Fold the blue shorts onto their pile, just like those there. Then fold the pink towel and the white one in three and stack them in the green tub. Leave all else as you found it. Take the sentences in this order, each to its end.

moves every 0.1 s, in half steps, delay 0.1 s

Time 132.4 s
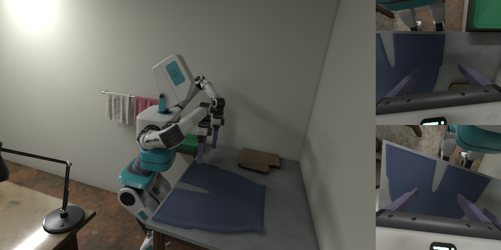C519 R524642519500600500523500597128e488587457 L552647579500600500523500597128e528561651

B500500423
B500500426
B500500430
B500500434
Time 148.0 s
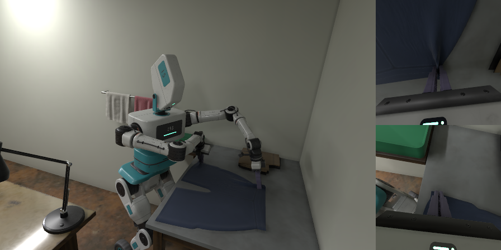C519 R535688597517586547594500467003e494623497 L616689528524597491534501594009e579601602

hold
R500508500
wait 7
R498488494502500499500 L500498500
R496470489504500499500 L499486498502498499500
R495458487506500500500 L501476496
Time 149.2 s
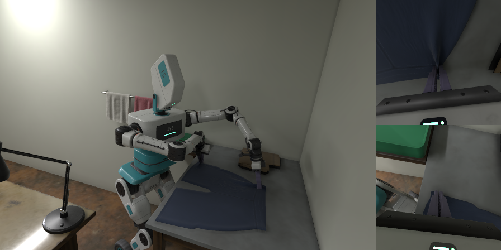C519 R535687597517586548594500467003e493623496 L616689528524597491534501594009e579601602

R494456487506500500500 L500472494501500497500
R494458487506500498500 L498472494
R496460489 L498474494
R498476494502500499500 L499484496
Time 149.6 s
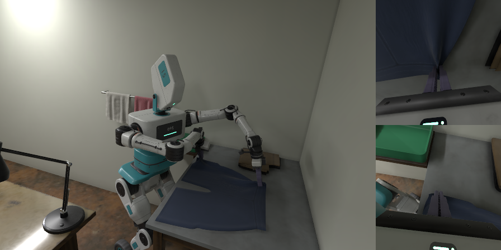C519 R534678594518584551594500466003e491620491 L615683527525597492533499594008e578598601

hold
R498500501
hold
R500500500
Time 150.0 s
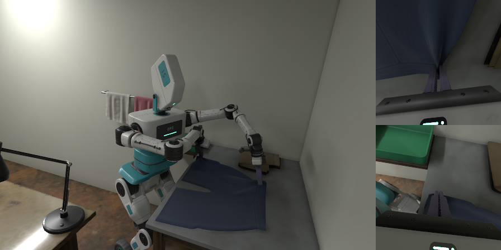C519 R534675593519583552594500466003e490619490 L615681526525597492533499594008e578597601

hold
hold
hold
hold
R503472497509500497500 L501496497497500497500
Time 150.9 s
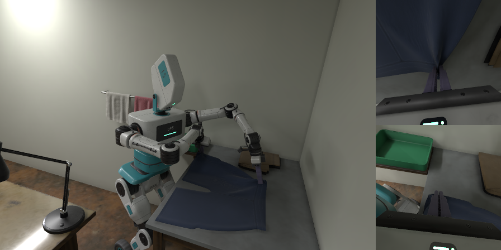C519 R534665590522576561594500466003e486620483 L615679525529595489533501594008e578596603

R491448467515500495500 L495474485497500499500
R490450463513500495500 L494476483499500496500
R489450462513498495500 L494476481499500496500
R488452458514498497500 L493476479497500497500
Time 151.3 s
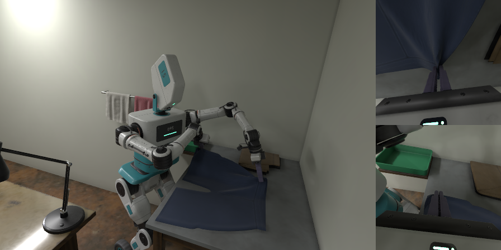C519 R532653582525568569594500466003e478621474 L614673521531594488533501594008e577594602

R486456454514500497500 L495476479
R484458453509500497500 L493478479497500499500
R483458451 L492480477499500496500
R484460448502500499500 L492482477499500496500
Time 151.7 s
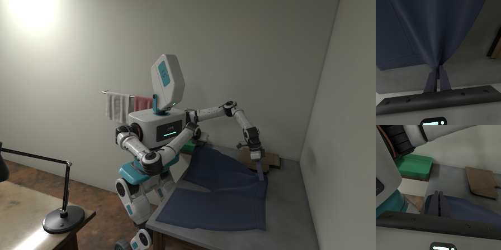C519 R529643572526562574594500466003e469624466 L612668517532594486533503594008e575592599

R483464444502500499500 L492482475497500497500
R480468441502500499500 L491484474
R480468441502500499500 L490484472497502497500
R480470441 L490486472497502497500e488490479
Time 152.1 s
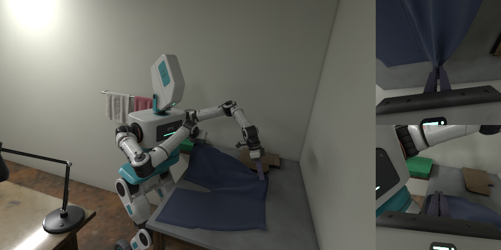C519 R525635559527561575594500466003e460623460 L610664511534593485534503594008e574591595

R479474439503498501500 L492488471497500497500
R479478438 L490488472497500497500
R480480435502500499500 L490490470
R478482436502500499500 L490492470497500497500
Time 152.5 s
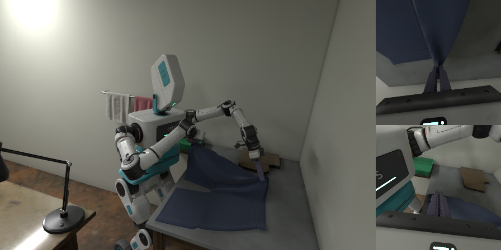C519 R521630546527559576594501467003e450624456 L608662505536592483534504594008e571589590

R477486434502500499500 L490494470
R477490432502500499500 L490494470499500496500
R475492433 L490494470499500496500
R475494433502500499500e458502493 L490496470497500497500
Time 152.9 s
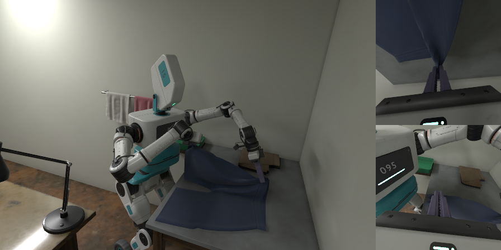C519 R516627531528558577594500466003e440626453 L606660498538591482534505594008e569589585

R477498434e456502494 L490498470
R477500432503500501500e461504497 L489502468497502497500
R475504433e463508498 L489502468
R477508434502500499500e466508499 L490502470497500497500
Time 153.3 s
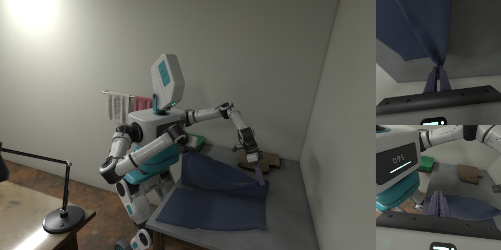C519 R511626516528556578594501466002e430627452 L604660491539590480535506594008e566590579

R478510436e470506500 L490502470497500497500
R476512436e468504500 L490506470497500497500
R476516436502498499500 L490508470497500497500
R476518436 L490506472497500497500
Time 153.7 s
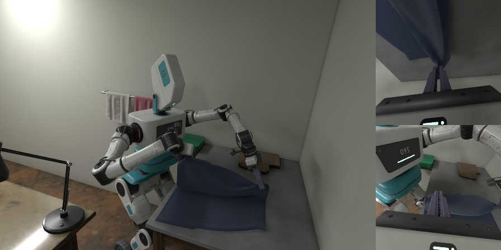C519 R506629501528555578594500466002e423629451 L601661485541589478535507594009e563592574

R477522438503500501500 L490510472
R478524442 L490512472497502497500
R479528444500500500500 L491512474
R481530443502500499500 L492512475499500496500
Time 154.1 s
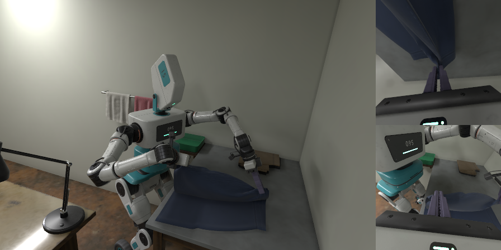C519 R501634488528554580594501466003e418631452 L599663479543587477535508593009e561594569

R481532445 L493514475497500497500
R481534450 L493516475497500497500
R481536451500500500500 L492516477497500497500
R482540453 L492518477
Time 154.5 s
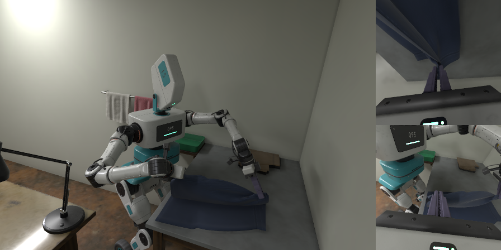C519 R497641476528552580594500466003e415633452 L598667473544586475535509593009e558598564

R483540455502500499500 L495518479499500496500
R484542459 L495518480497500497500
R484546461 L494520483497500497500
R486546465502498499500 L495522485497500497500
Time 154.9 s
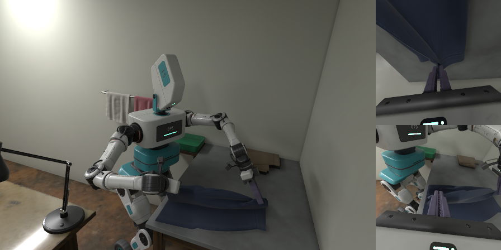C519 R494650467529551581594500466003e414635453 L596671468546585474535509593009e555601560

R488544470 L497522486
R492528484 L499512490499502498500
R496510495
L501498502499500498500
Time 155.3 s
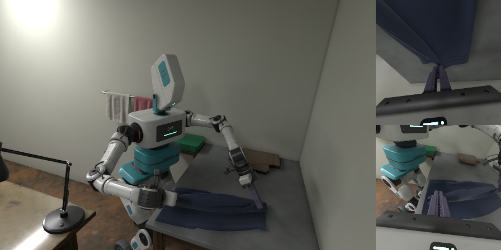C519 R492658462529550582594500467003e415637453 L595674466547584473536510593009e553604558

hold
hold
hold
R508476523 L506492511501500502500
R517452545498500501500 L509482520
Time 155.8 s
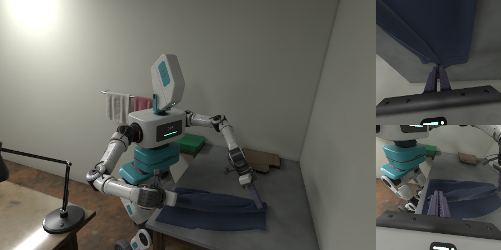C519 R492658462529550582594500467003e415637453 L595674466547584473536510593009e553604558

R521442554e492480496 L508476525503500501500
R520442552 L508478525503500503500
R520442552501500502500 L508478523
R523442555498500501500 L508478525503500503500
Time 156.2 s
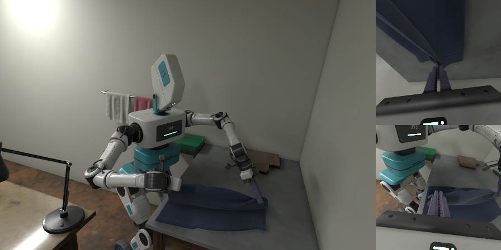C519 R496647472528551581594500467002e414634453 L597670471546585474536509593009e556600562

R523448560 L507482527
R524456564 L509484526503500503500
R525458567500500500500 L510486528
R526458569 L510486528
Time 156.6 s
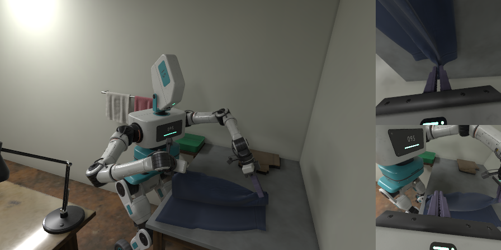C519 R501636485528553580594500467002e417631452 L599666477544586476536508593009e560596567

R525458567 L510486528501500504500
R525460567500500500500 L510488528503500503500
R523472562 L509490526
R522484558500502500500 L509494526503498501500
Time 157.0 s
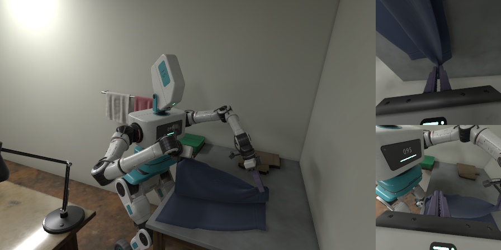C519 R506627500528554580594500467002e423629451 L601663483542587477536508593009e563593573

R521490556 L508496525
R519492557498500501500e523488500 L508496525501500502500e507486521
R519492557 L509496526501500502500
R517492549 L510496522
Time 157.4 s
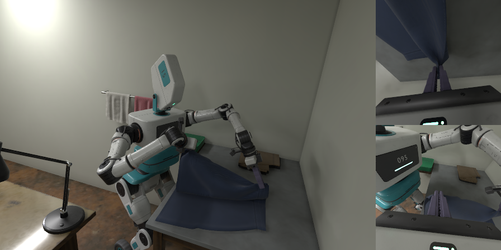C519 R511624513528555579594501466002e429627451 L602662489542588478535507593008e565591577

R504508511 L504502505
R488526470502500499500 L497508491
R481532450504500499500 L492510482
R482532447504500499500 L493508479499500498500
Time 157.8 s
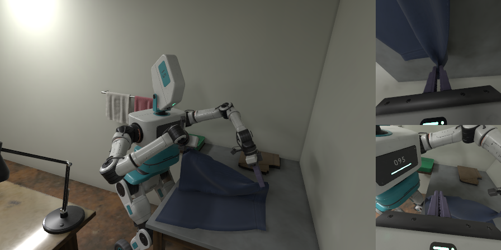C519 R511626516528555579594501466002e429628451 L603662490541589478535507594008e566590579

R481534450504500499500 L494510481
R481534450504500499500 L494512483497500499500
R481538450504500499500 L494514481497500497500
R483544451504500499500 L493516479496502495500
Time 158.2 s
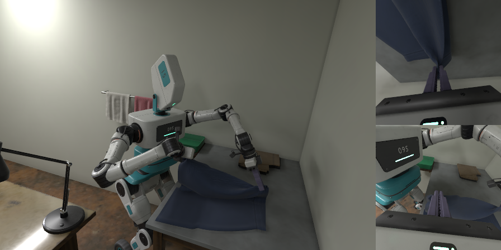C519 R507633505529552581594501466002e421633452 L602664486542588478535507594008e564592575

R481548450 L492518477496502495500
R481548450504500499500 L492518477497500497500
R481548450504500499500 L493518479497500497500
R481548451504500499500 L495518479496500495500
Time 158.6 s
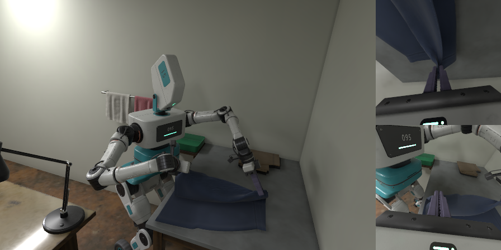C519 R503643493529549582594500466002e415637453 L600668482544586476535508593009e563595571

R483548457504500499500 L495518480496500495500
R484550461 L494518483497500497500
R487550462502500499500e494504502 L494518483497502497500
R487548462504500499500e497508503 L495518485497502497500
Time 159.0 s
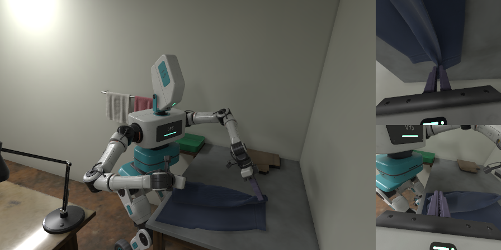C519 R500654484530546584594500466002e412640454 L599672477547584474536509593009e561597568

R486548460504500499500e501514504 L495518485497500497500
R486546465504500499500e505514502 L495516485496500495500
R491528480 L497510491
L499504496
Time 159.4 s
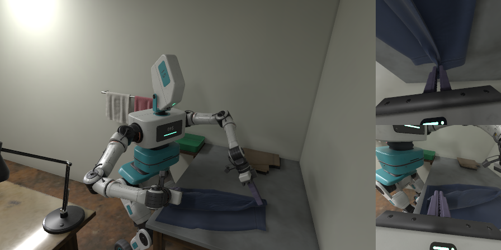C519 R497664475531543585594500466002e411643455 L598676474549582471536511593009e559599565

R500500500
L500500500
hold
hold
hold
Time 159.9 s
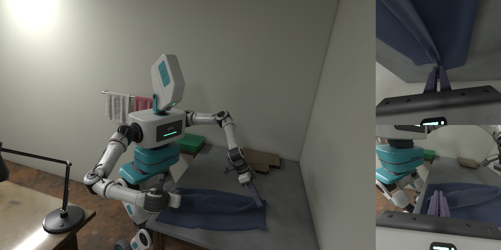C519 R496666475531543585594500466002e411643455 L598677473550582471537511592009e559600565

hold
R494506496502500499500 L498502494
R487512492506500498500 L497506491
R482514489508500497500 L494508489499500498500
R482514491508500497500 L494508489
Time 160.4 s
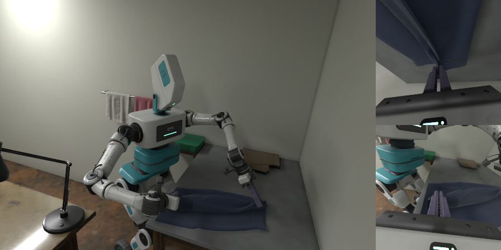C519 R495667473531540586594500466002e411643456 L597677472550582471536511593009e559601564

R484512491508498497500 L494508489497500499500
R485512493508498497500 L496506489497500499500
R490508495 L497504492
hold
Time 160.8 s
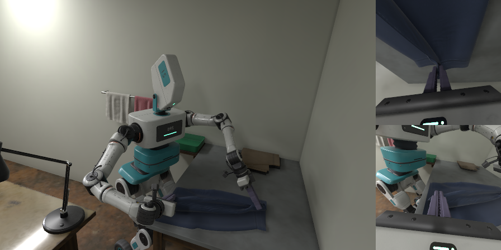C519 R491670472531535588594500466003e410645456 L596679470550581470536511592009e557602562

hold
hold
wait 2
R499502496500500500527 L501502496500500500521
R497504491500500500540 L498504488500500500540
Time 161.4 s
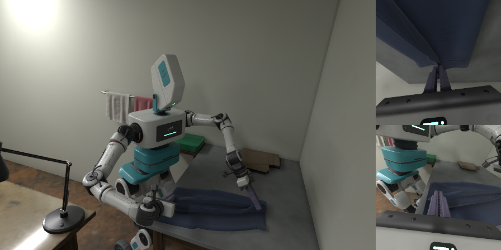C519 R491670471531535588594500466003e410645456 L596679470550581470536511592009e557602562

R492508484498500501540 L493506479500500500540
R490508476496500501540 L488504472499500498540
R490506472494500502523 L485504467494502500540
R491506474495500504500 L485506467487504500522
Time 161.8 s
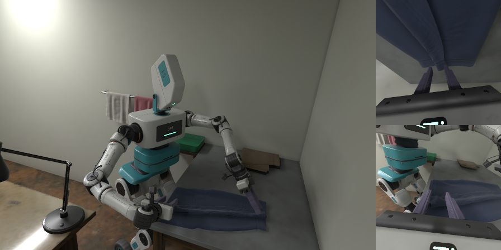C519 R489671467531536588594500466050e410645456 L594680465550581470537512592049e554606558

R491506474493500504500 L489504468485504499500
R490502472492500503500 L485506469485504501500
R490498470492500503500 L484502465484504501500
R492496469492500503500 L481500464484506501500
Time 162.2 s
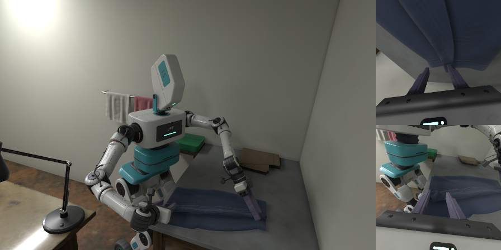C519 R487672461530541586594501466050e413643455 L591681458549577460539522589060e553607557

R491494467491500503500 L481498464485506501500
R492492469491500503500 L482496466487504500500
R493484475489500504500 L483482474492502501500e497508497
R499474479487500505500 L482468483
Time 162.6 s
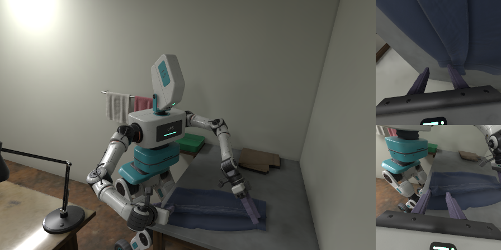C519 R486671454530548583594500466050e415641454 L587680450548573450542531585060e552609556

R502468480485500505500 L483462489
R502472482485500505500e504468492 L483462489
R501482489491500503500 L489476493
hold
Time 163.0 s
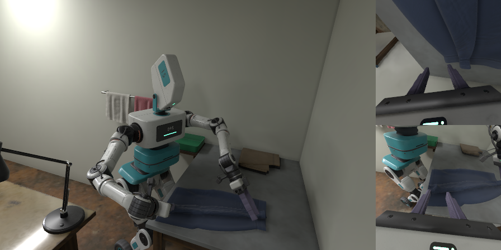C519 R486664450528557577594500466050e416635453 L584672447547572450542532585060e550607555

hold
hold
R506504511494498502503 L501502508496490508503
R513506521486496503506 L500502517495480516505
R515508526484494503500 L499500522494476521500
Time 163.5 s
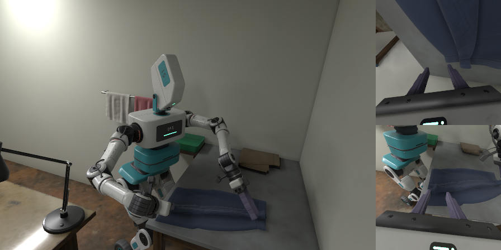C519 R486664451527559576594500467050e416634452 L584672448547573450539533586060e550607555

R515508526484494503509 L497502522497476522508
R515508525484494503500 L497504522497476522500
R515506525484494503512 L497502522494476521503
R515506525484496503500 L499502522494476521500
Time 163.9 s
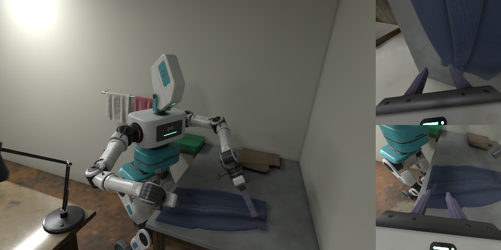C519 R490666457522569569596498471050e415633452 L583673453543579456517541590068e552606556

R515506525485496501516 L496502520496476520503
R514508523485494501500 L496502520496476520500
R515508525484494503503 L496502520496476520500
R515506526484494503500 L498502520497476522500
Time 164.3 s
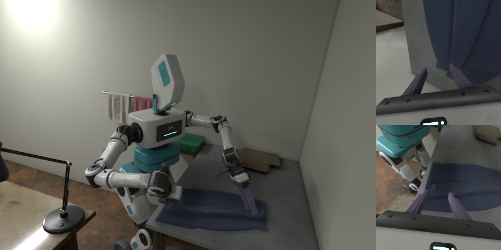C519 R493668462518577561597497475066e415633452 L582673457539583460493545589074e554605558

R515506525484494503503 L496502520495476523505
R516506522484496503500 L496502520494476521500
R517506524486496503503 L496500520496476520503
R515506525486494503500 L496500518496476520500
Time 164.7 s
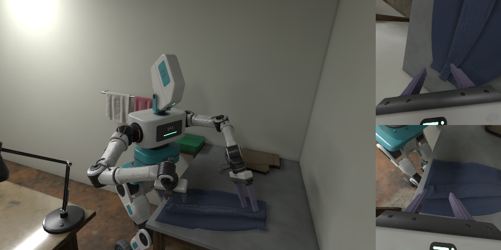C519 R496669467514584552598497480072e417632452 L582674462532588464470546584079e557605561

R514506523484494501503 L496502518494476521503
R515506525484494501500 L494502519495476523500
R515506525484494503503 L496500520496476520500
R514506523484494503500 L496502520496476520500
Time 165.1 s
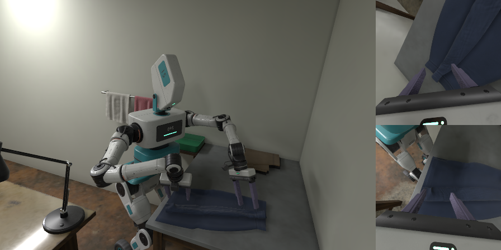C519 R499671473510590542599496484078e421632452 L581674466524591465448542574085e560605564

R516506522484494503504 L498500520496476520505
R517506524486496503500 L496500518495476523500
R515506525486496503503 L496502518494476521503
R513510521484494503500 L496508520496476520500
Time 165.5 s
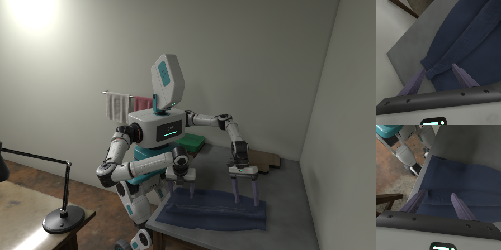C519 R503672478507595531599497489085e427631452 L580674470515593466429534562090e563605568

R510516518484494503503 L498514520496478520503
R510520518486494503500 L501518521496478520500
R510520518486496503503 L501518521496478520503
R511518520485496501500 L501516521496478520500
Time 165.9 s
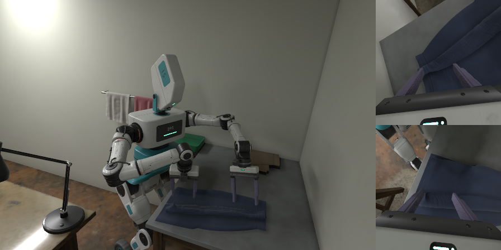C519 R505675482503598520600498493091e433631452 L579676474507593465415524547096e568606573

R511518520485494501503 L501516521496478520503
R510520518486494503500 L500516519496478518500
R510518518484496503503e529494505 L500516519496478518503
R510518518484496503500e531482504 L501516521496476520500
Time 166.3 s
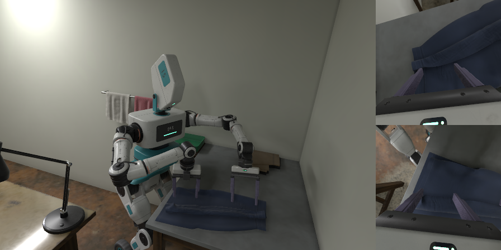C519 R507679486501600509600499498097e439631453 L579680479500593462406512531102e572609579

R510516518486494503500e528474503 L500514519496478518500
R506510511 L500510513498488511500e509502520
hold
L500498500500500500500
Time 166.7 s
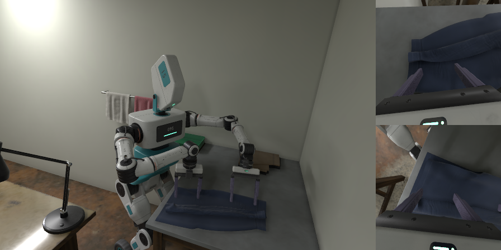C519 R509683490499600500600501501100e444627454 L579683483494591459401501516105e575611584

R500502500500500500500
L502502499
R500510500 L500510500
R500518500 L500518500
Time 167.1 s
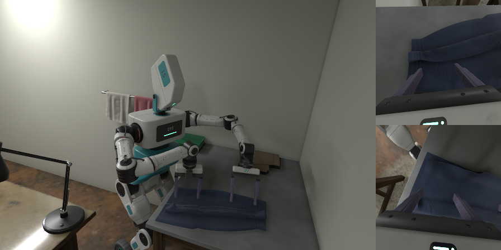C519 R509683490500600500600500501100e444627454 L579683483494591459401501516105e575611584

R500524500 L500524500
R501522497 L499522498
R499512485 L497514486496500501500
R499504473 L495504472492500503500
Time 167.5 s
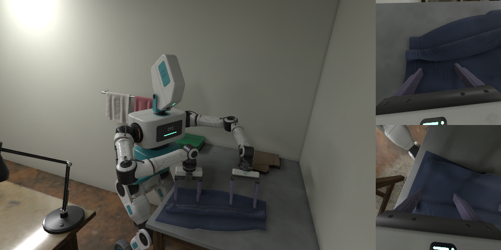C519 R509687489500600500600501501100e444629454 L579687483494591459401501516105e575613584

R499500466 L493500467490500501500
R500500464 L495500466490500501500
R501498466 L495500466490500501500
R501498466 L495500466492500501500
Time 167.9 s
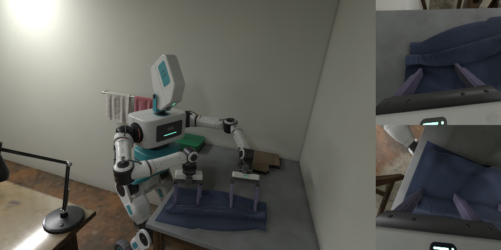C519 R509688483499600500600501501100e441629454 L578688476493588453401500516105e574615581

R500500464 L493500467492500501500
R500500468 L493500467490500501500
R500500481 L497502480
hold
